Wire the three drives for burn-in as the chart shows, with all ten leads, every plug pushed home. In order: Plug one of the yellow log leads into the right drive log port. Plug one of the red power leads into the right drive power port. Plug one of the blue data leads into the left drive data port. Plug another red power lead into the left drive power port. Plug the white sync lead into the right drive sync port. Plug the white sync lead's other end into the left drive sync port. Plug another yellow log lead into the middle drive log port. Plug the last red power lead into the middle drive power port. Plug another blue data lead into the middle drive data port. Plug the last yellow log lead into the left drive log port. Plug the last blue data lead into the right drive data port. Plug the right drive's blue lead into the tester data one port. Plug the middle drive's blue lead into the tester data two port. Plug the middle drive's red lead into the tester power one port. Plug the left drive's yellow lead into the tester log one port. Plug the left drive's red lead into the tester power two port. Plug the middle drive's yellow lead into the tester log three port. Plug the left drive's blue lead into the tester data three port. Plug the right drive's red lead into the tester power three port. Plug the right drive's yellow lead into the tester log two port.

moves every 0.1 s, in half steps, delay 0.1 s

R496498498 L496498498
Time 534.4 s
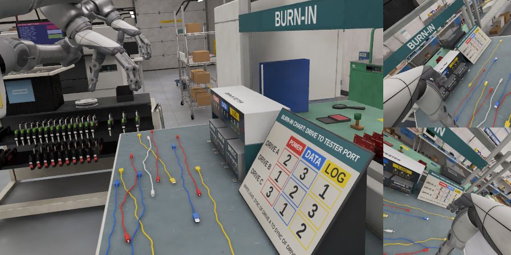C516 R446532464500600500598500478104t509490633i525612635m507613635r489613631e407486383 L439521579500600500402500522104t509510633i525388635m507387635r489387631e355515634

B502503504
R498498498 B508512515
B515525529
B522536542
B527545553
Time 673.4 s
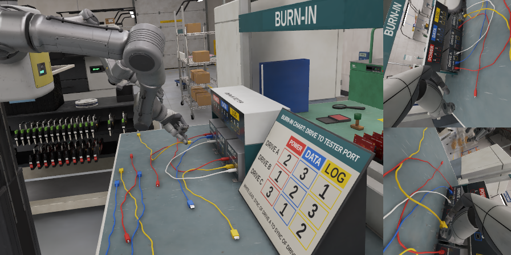C516 R487605561558581488519501598004t516535634i517562635m507549567r489547560e467511472 L451581652527582550412500547012t515470634i517429636m507453580r489456571e367481683

R564554527502466502500t493526490e486560500
R567562522502470500500t493526490
R562556515502478500500t493525490
R559538509502488500500t493525490
R551518506502494500500t493525490
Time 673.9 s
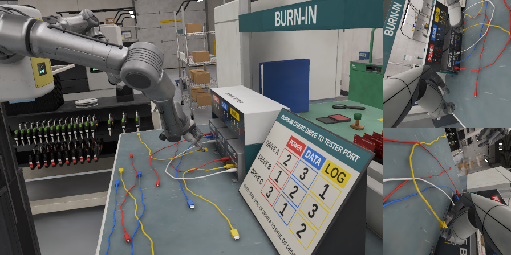C516 R503618569559581505491501600004t516535634i517562635m507549567r489547560e463524473 L451581652527582550412500547012t515470634i517429636m507453580r489456571e367481683

R539506504t493525490
R524500501t493525491
Rt493522492i504479491
Rt495515496i502486495
Rt496513496i502489496
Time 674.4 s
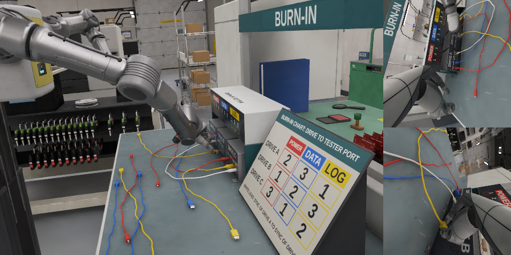C516 R512620571559581507488501599004t516535634i517562635m507549567r489547560e460531475 L451581652527582550412500547012t515470634i517429636m507453580r489456571e367481683

Rt496513496
R504496500502498500500t496515496i502487496
R510496501502496502500t496515495
R512498501t496515495
R510498499t496514496i503486495
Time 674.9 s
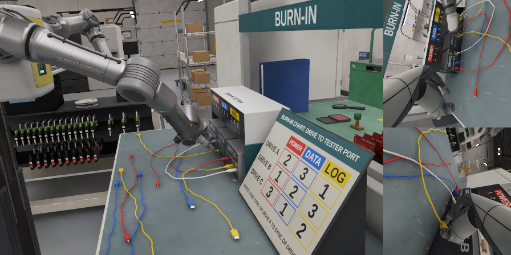C516 R513620571558581508487500599005t516535634i517563636m507549567r489547560e460532475 L451581652527582550412500547012t515470634i517429636m507453580r489456571e367481683

R506498499t496514496i503485494
R506498499t496514496
R504498500t496515496i502486495
R506498499t496515495
Rt496515495
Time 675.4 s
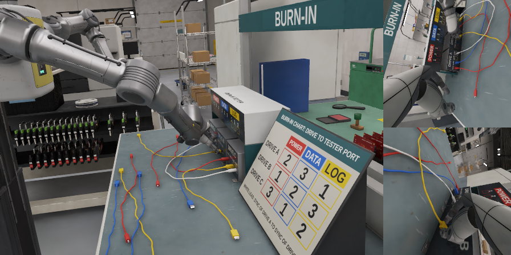C516 R516620572558581508486499599005t516535634i518562636m507549567r489547560e459533476 L451581652527582550412500547012t515470634i517429636m507453580r489456571e367481683

R504498498t496518494i502484494
Rt496520493i502481492
Rt496523492i503478491
Rt496526490i503475489
R504498498502498498500t499537483i504466481
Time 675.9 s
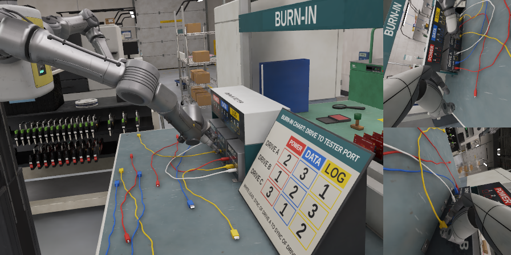C516 R516620571558581508486499599004t516535634i520562636m507549568r489547560e459533476 L451581652527582550412500547012t515470634i517429636m507453580r489456571e367481683

R506498501t499539481i499468482
R512498499502498500500t499539481i503465480
R516500498502498500500t499538482i506464479
R520500498502496500500t498538482
R522500499502496498500t498538482
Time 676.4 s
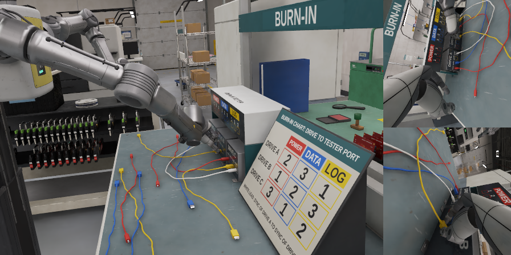C516 R516620572557581511485498599003t516536634i519562635m507549567r489547560e458536476 L451581652527582550412501547012t515470634i517429636m507453580r489456571e367481683

R520502500500500498500t505539482
R514500500498506498500t505539482
R508498499t505539482
R500496498498504498500t505538482
R495496495t505539482i507464480
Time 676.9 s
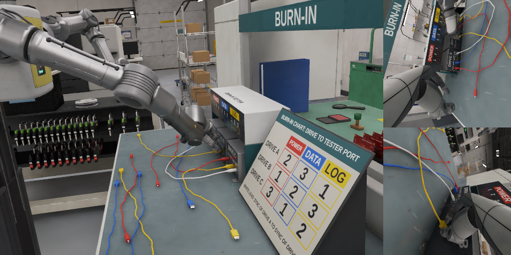C516 R518621572558581510485499599003t516536634i518562635m507549567r489547560e458536477 L451581652527582550412500547012t515470634i517429636m507453580r489456571e367481683

R493496495t505539482
R493496495t505538482
Rt504535484i506467482
R494496497t504536483i507465481
Rt505538482i508463479
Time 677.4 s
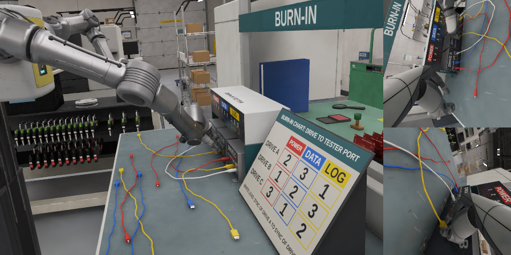C516 R518620572558581509486499599003t516536634i517562636m507549567r489547560e459534476 L451581652527582550412500547012t515470634i517429636m507453580r489456571e367481683

Rt504536483i507464480
Rt502518494i503482493
R496496496t500500499i501500500
R489486495t500499500i500501500
R481472494
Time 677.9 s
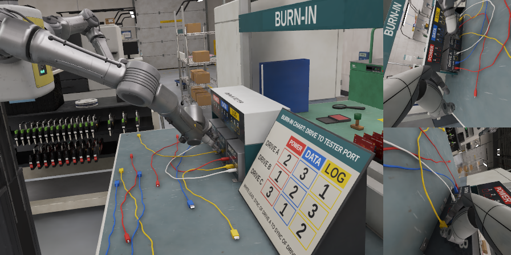C516 R517620572558581509486499599005t516535634i518564636m507549568r489547560e459534476 L451581652527582550412500547012t515470634i517429636m507453580r489456571e367481683

R467458494t500499500i500500499
R455452491t500498500i500503500m500499503r500498503
R453452491t499495500i499507500m500499505r500497507
R459458491t500497500m500499509r500497507
R471472491m500500505r500498507e512462501
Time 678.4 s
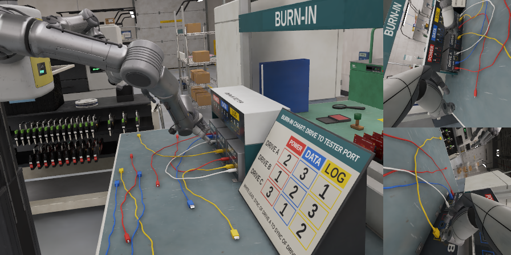C516 R508610570558581509486499599010t516532634i517568636m507548571r489544565e464521472 L451581652527582550412500547012t515470634i517429636m507453580r489456571e367481683

Rm500501504r500499505
Rm500500502
Rm500500502
R498498498t500499501m500500502
R493490489502502500500t500498501i500501500m500500502
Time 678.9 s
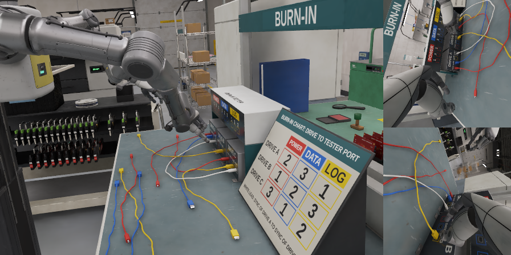C516 R506607570558581509486499599012t515531634i517571636m507547577r489543571e466515471 L451581652527582550412500547012t515470634i517429636m507453580r489456571e367481683

R485478474506504501500t500498500m500500502
R477466454508508503500m500500502
R468456437510512503500m500500502
R463448428512516503500 L517500490502496500500
R461444422515516504500e487474409 L546506479502490498500
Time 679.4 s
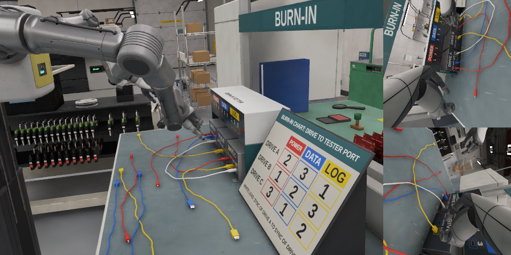C516 R500600560557581510494493600014t515529634i517572636m507547580r489543571e466512460 L451581652527582551412500547012t515470634i517429636m507453580r489456571e367481683

R460446416515516504500e481476408 L560512461502484498500
R464448414513518505500e475478408 L552518444504478498500
R467456409509520505500e472476413 L536522427505472495500
R471464405504522504500e470470419 L520522417505470495500
R474474400500522502500e467474425 L504524413505470495500
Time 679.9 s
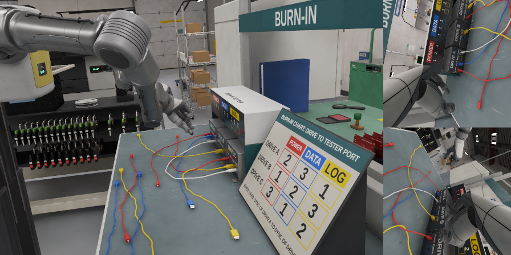C516 R491587538556582509510482598015t515529634i517572636m507547580r489543571e460504435 L463586639519580556405502530012t515470634i517429636m507453580r489456571e388490678

R482484397496524502500e468472435 L492524412507468495500
R486492395494524503500e467474441 L475528410507468495500
R490496394492524501500e465474444 L459534408505470495500
R500496397492524501500e466474450 L448534419506474497500
R514496400492524503500e468472453 L444534438506480497500
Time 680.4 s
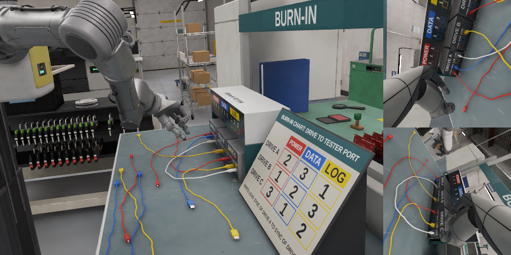C516 R488583508555583493533486593015t515529634i517572636m507547580r489543571e449496414 L456595616505577563400505501012t515470634i517429636m507453580r489456571e415514660

R521496401490526503500e467472460 L442534452504486498500
R521494403490526501500e467474462 L443534458502488500500
R517494403490524501500e466474464 L439536461502488500500e519556455
R513494402492524503500e466472466 L431538460502490500500e573498419
R509494402492524501500 L423538465502492500500e615454378
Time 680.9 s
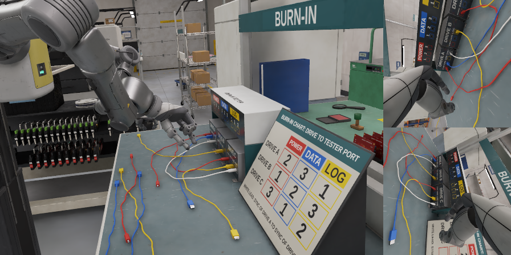C516 R492582484550583477551493586015t515529634i517572636m507547580r489543571e441490405 L442603605499576565401506490012t515470634i517429636m507453580r489456571e418528651

R505494403492524501500 L424536471504492500500e612454358
R502496411492522501500 L430540472504490500500e577488368
R497494424494518501500 L436546471502490500500e543520384
R481494444494514501500 L453546475502490502500e519532419
R462494464496510500500 L474538483500492502500e503530455
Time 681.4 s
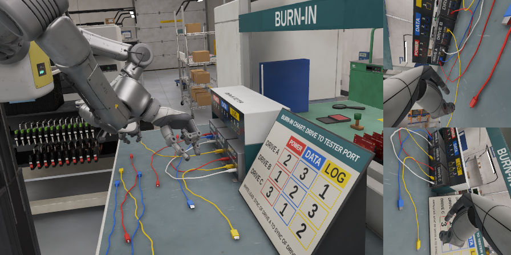C516 R493582460543583464567498575015t515529634i517572636m507547580r489543571e430484396 L425615597496575566402509485012t515470634i517429636m507453580r489456571e439525620

R449496476496506500500 L489522491500494502500e498518482
R445498476498504500500 L496510496e499506494
R457498481 L498502500
hold
hold
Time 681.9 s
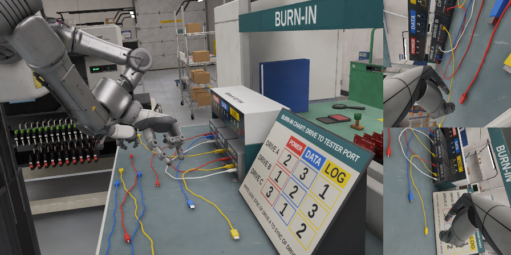C516 R482581453542582461570499572015t515529634i517572636m507547580r489543571e422483391 L422619595493575566402508481012t515470634i517429636m507453580r489456571e440530614

hold
hold
R496498502
L496498502
R494498503 L496500504
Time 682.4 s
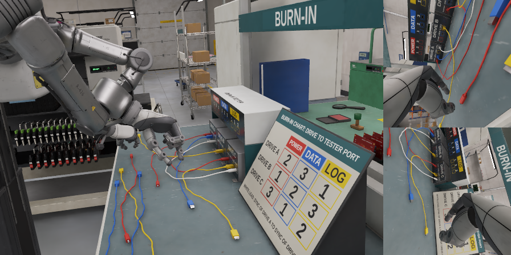C516 R482581453541582461570499572015t515529634i517572636m507547580r489543571e422483391 L423619595493575566402508481012t515470634i517429636m507453580r489456571e440530614

R495498505
hold
hold
hold
L498510500512500503500e508504463
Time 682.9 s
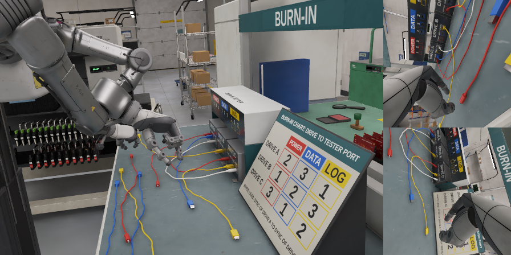C516 R481581453541582461570499572015t515529634i517572636m507547580r489543571e422483391 L423619595493575566402508481012t515470634i517429636m507453580r489456571e439530614

L500522498527502505500e512514428
L499528494533504508500e510520412
L499528492533504508500e502524415
L499532494529504507500e496528428
L500534496525502505500e490530445
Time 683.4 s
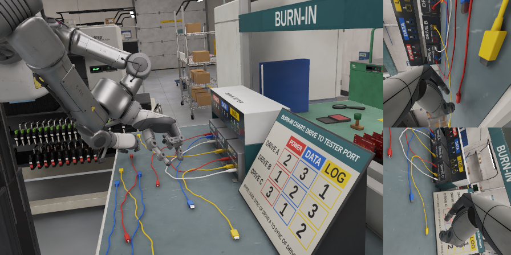C516 R481581453541582461570499572015t515529634i517572636m507547580r489543571e422483391 L423625595492556582401507485012t515470634i517429636m507453580r489456571e441534598

L498530498515502504500e488526465
L498524500
L498514500
L498504500
hold
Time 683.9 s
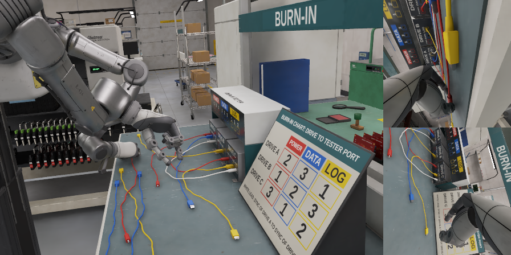C516 R481581453541582461570499572015t515529634i517572636m507547580r489543571e422483391 L423630595491548587401505487012t515470634i517429636m507453580r489456571e438539590

Lt501496500i500504500
Lt501495500i500506500
Lt501494500
L498504502t501494500i500506500
Lt501493500i501506500
Lt502492499i501506500
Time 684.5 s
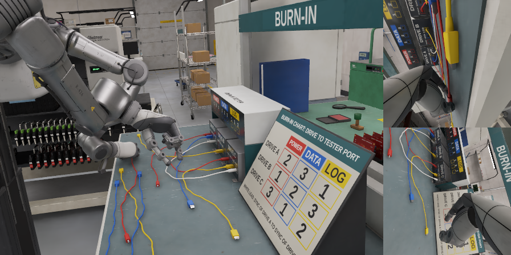C516 R481581453541582461570499572015t515529634i517572636m507547580r489543571e422483391 L423630595491548587401505487008t515469635i517435636m507453580r489456571e439539590

Lt502491499i501506500
Lt502490499i501506500
Li500503500
Lt502490498i501507498
Lt502484495i502512496m500500497r500500498
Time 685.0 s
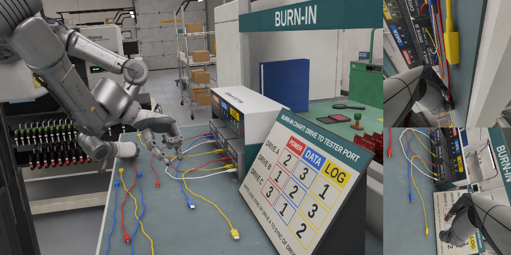C516 R481581453541582461570499572015t515529634i517572636m507547580r489543571e422483391 L423630594491548587401504487004t515467636i518441637m507453580r489456571e439539590

Lt503477492i504518492r500500497
Lt503476492i503518493m500500496r500500497
Lt503476492i503519492m500500497r500500497
Lt503477492m500500497r500500497
Lt503477493i504520492m500500497r500500497
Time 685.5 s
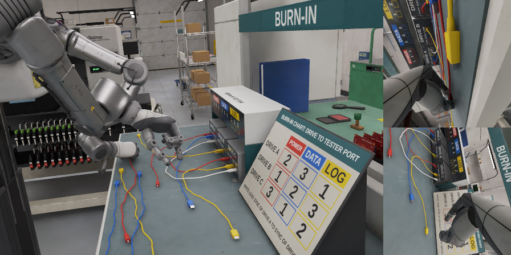C516 R481581453541582461570499572015t515529634i517572636m507547580r489543571e422483391 L423630595491547588401505487002t516466635i517442636m507453576r489456567e439539590

Lt503477492m500500497r500500497
L498500502t503471490i505525489m500500497r500499497
L498494502t503470489i505526488m500500497r500499497
L500480498500502498500t503470489i505527488m500500497r500499497e509484491
L501460490504504500500t502474491i504524490m500500497r500499498e517468470
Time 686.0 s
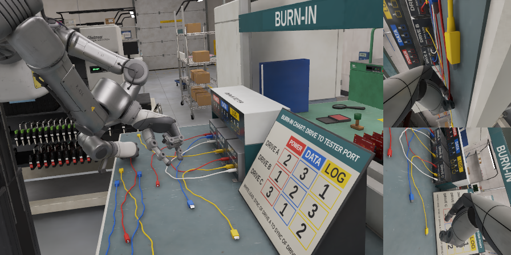C516 R481581453541582461570499572015t515529634i517572636m507547580r489543571e422483391 L423630595491548587401505487001t516465635i518443636m507453572r489455563e439539591

L501438478508506501500t501481494i503517494m500499497r500499498e524448445
L504418469510510503500t500482495i502515494r500499499e528428428
L518414466513516505500t501479494i502517493m500499499e524422429
L539422471515524506500t501477493i502520492e520422443
L556446481513530509500t501475491i503523490
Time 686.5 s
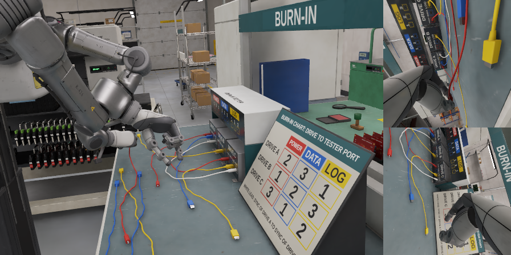C516 R481581453541582461570499572015t515529634i517572636m507547580r489543571e422483391 L426613589498542591400504496002t516466636i518442636m507452568r489454560e445525577

L568472494509534511500t502473490i502525488e514450498
L574490499507536511500t502471489i500527487e512480549
L577498503505538511500t502471489e510494589
L577500505505538511500t502471489e506498600
L577498507505538509500t502471489e501494595
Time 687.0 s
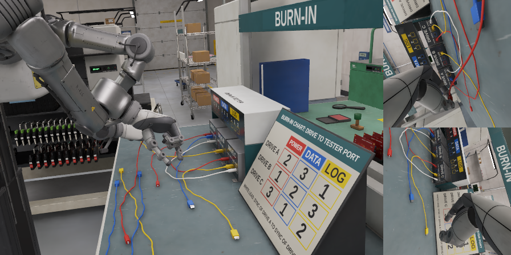C516 R481581453541582461570499572015t515529634i517572636m507547580r489543571e422483391 L445605585522535591404493526002t516465635i518442636m507452568r489454560e448515582

L577496505505538509500t502471489e500484587
L577496505505540509500t501471489e497480579
L579498505503540510500t501471489e496472573
L579498507503538512500t501471489i505528487e494470567
L575502507501538510500t501471489e492472565
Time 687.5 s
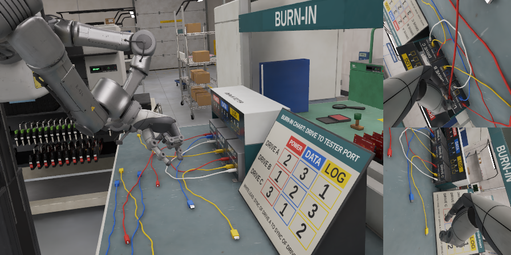C516 R481581453541582461570499572015t515529634i517572636m507547580r489543571e422483391 L467605586548534581419482555002t516465635i518442636m507452568r489454560e448511603

L573510508499540510500t501471489e488478566
L569518508495540509500t501471489e484486566
L564526511491540507500t501471489e478500569
L556536512489540505500t500471489e470518574
L550544512484540504500t500471489e461536579
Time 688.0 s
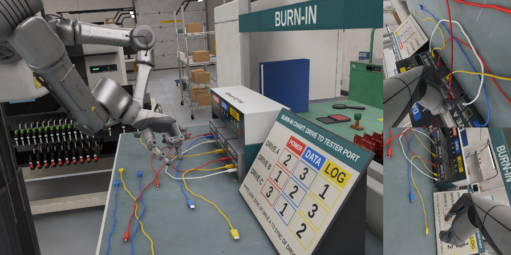C516 R481581453541582461570499572015t515529634i517572636m507547580r489543571e422483391 L487609585569538561444476579002t516465635i518442636m507452568r489454560e444507619

L546548515482538504500t500471489e456548574
L544548515480538504500t500471489e453552566
L542536515478536503500t500471489e454548558
L536520518478532499500t500471489e463540543
L530508519478526499500t500471489e473530527
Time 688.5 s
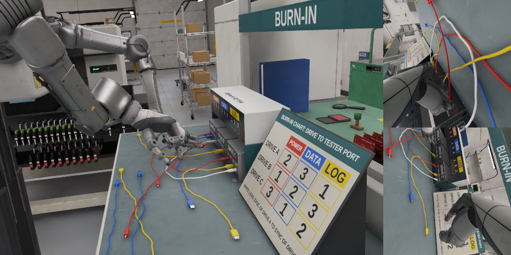C516 R481581454541582461570499572015t515529634i517572636m507547580r489543571e422483391 L501620586584546529473488596002t516465635i518442636m507452568r489454560e434518636

L526504517480522498500t499471489e483522512
L520502514484516500500t499471489e494516501
L513500511488512499500t498475491i504525489e501510494
L509498507492508501500t498477492i504523490r500499500e503506494
Lt496485495i502515494m500499499e503504494
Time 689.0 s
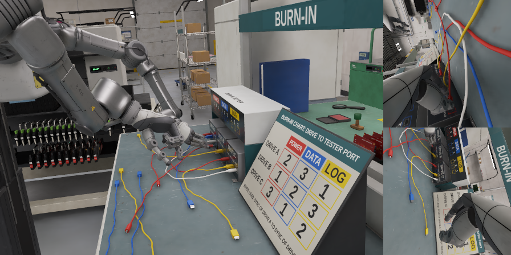C516 R481581454541582461570499572015t515529634i517572636m507547580r489543571e422483391 L508622588588547507491503600002t516465635i518442636m507452568r489454560e430523640

L498498502498500500500t497485495
Lt497484495
Lt497483495
Lt497483495m500501501
Lt497483495
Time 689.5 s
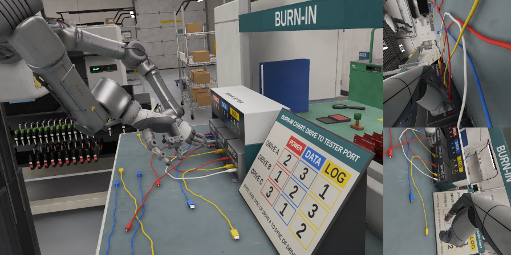C516 R481581454541582461570499572015t515529634i517572636m507547580r489543571e422483391 L508621589588548504492505600003t516466635i518443636m507451567r489453560e430523640

L498498500t497482495i503516494
L502498500t497482495
L506498499500498500500t497482495
L508498499t496482495
L508498499500498500500t496482495
L506498499t496482495
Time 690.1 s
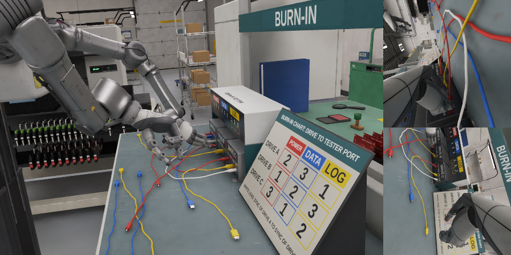C516 R481581454541582461570499572015t515529634i517572636m507547580r489543571e422483391 L510622588588548505491505599002t516466635i519442636m507452568r489453560e430523639

L504498502t496482495
L504498502t496483495
L506498503t496483495
L506498503t496483495
Lt496482495
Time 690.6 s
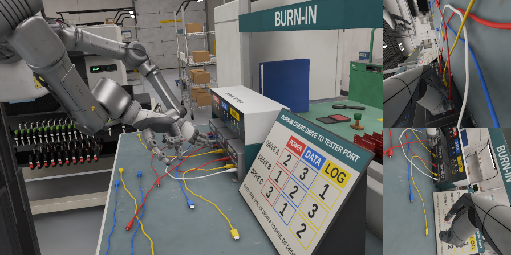C516 R481581454541582461570499572015t515529634i517572636m507547580r489543571e422483391 L512622588588548505491505599002t516466636i519442636m507452568r489453560e431524638

Lt497480493i503519492
Lt497477492i503522491
Lt497474491i504525489
L502498502t498472489i505527487
Lt498469488i505530485
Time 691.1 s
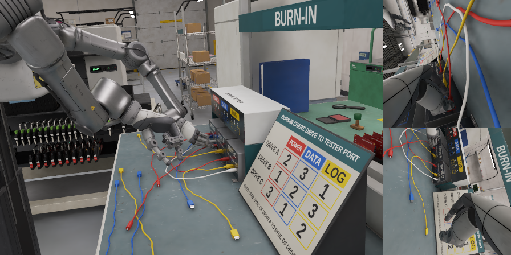C516 R481581453541582461570499572015t515529634i517572636m507547580r489543571e422483391 L512622589588548505491505599002t516465635i518443636m507452568r489453560e431524637

Lt498468488i505531485
Lt498468487i505530485
Lt498468487
L504498504t500459481i507538478
L506496503t500457480i507540476
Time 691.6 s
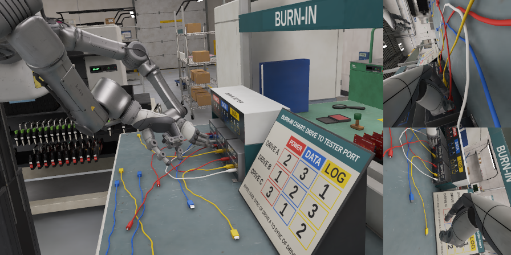C516 R481581454541582461570499572015t515529634i517572636m507547580r489543571e422483391 L512622589588548506491505599002t516466635i518443636m507452568r489453560e431524637

L511496505t500457480i507540475
L513496507t500457480i508541475
L517496506t500457480
L519496506t500457479i507540475
Lt500457479
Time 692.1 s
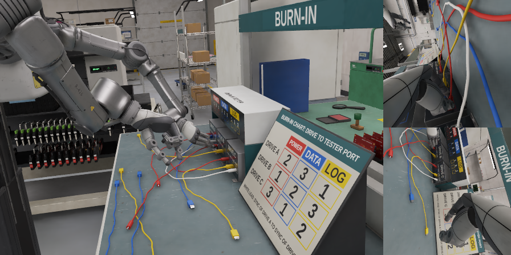C516 R481581453541582461570499572015t515529634i517572636m507547580r489543571e422483391 L513622589587548505491505599001t516465635i518444636m507452568r489453560e432524637

L517496506t506456479i508539477
Lt506457479
Lt506457479
Lt506457479
L515496504t506457479
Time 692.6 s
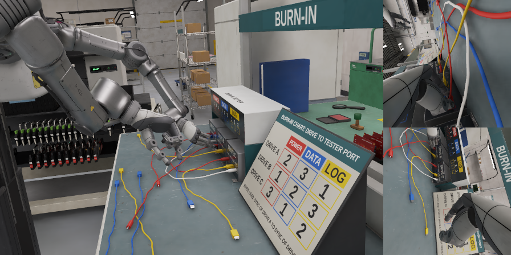C516 R481581453541582461570499572015t515529634i517572636m507547580r489543571e422483391 L514621589587548505491505599001t516464635i518443636m507452568r489453560e432523636

Lt506457479
Lt506457479
L507496505t506457479
L502498504t506458479
L498498502t506458479
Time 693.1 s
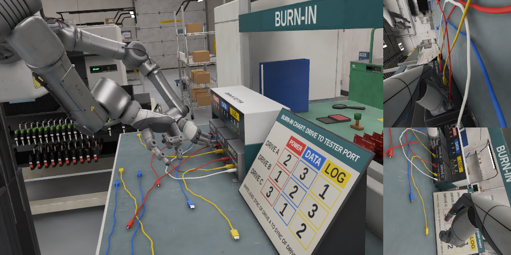C516 R481581453541582461570499572015t515529634i517572636m507547580r489543571e422483391 L514621589587548505491505599001t516464635i518443636m507452568r489453560e432523636

L496498502t506458479
L496498502t506458479
Lt506457479
Lt502477492i504522491
Lt500501500i500501500
L498498502i500499500
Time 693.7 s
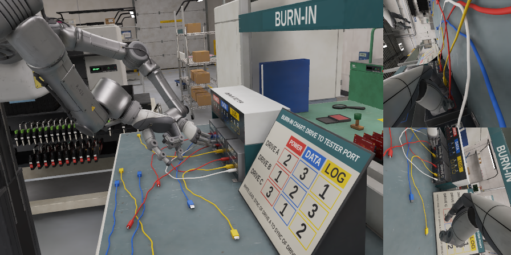C516 R481581453541582461570499572015t515529634i517572636m507547580r489543571e422483391 L514621589588548505491505599001t516465635i518443636m507452568r489453560e432523637

hold
Lt500500499i500500499
Lt500501500
Lt499504499i499496499m500500501
Lt499505500i499490499m500499504r500502505
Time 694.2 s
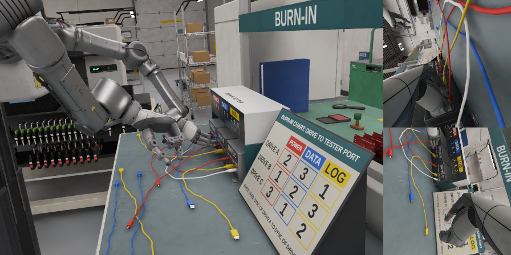C516 R481581453541582461570499572015t515529634i517572636m507547580r489543571e422483391 L514621589588548506491505599005t516467635i517440636m507452568r489453560e432523637

Lt500503499i499489498m500501504
Lt500499500i499494500m500501508r500501506
L492490501i500499501m500501505r500501506
L482476498t501497500i500502501m500499504r500501505
L470460498m500500502r500502504
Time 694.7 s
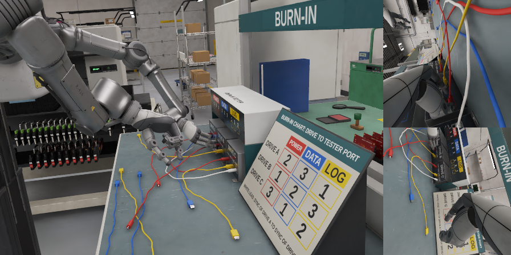C516 R481581454541582461570499572015t515529634i517572636m507547580r489543571e422483391 L514621589588548506491505599012t515469634i516429635m507453576r489455567e431523637

L455450493m499500502r500501502e488462536
L451450494m499500502
L455458495m500500502
L469470496m500500502
L486486498
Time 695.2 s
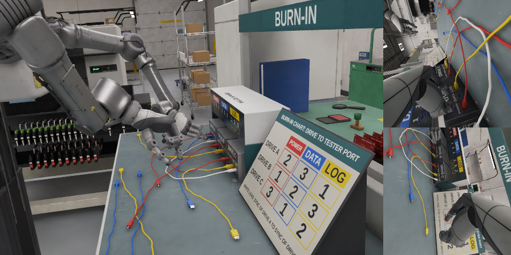C516 R481581454541582461570499572015t515529634i517572636m507547580r489543571e422483391 L503609588587548506490505599009t516467634i517431636m507453579r489457571e427513648

hold
hold
hold
L479492492498494500500t500502500i500498500
L458486483496486502500t500503500i500497500
